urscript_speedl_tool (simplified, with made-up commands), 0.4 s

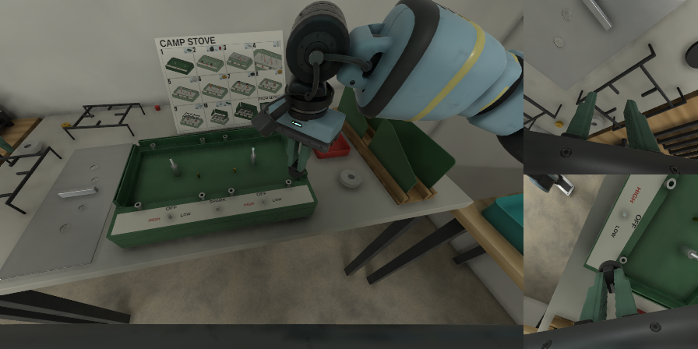R 71 286 280, 2 100 2, -79 0 61, 11. L -598 303 329, -22 95 21, -67 1 -74, 36. Base. Head 0 49. Camera 1322, 0 76 65, 100 0 0

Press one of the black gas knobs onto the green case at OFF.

right: speedl(in_tool([0.088, 0.063, -0.017, -0.02, 0.00, -1.88]), a=5)
right: rq_move(255)
left: speedl(in_tool([0.000, 0.000, 0.000, 0.00, 0.00, 0.00]), a=5)
left: rq_move(172)
set_base([0.000, 0.000, 0.000])
set_head([0.00, 0.00])
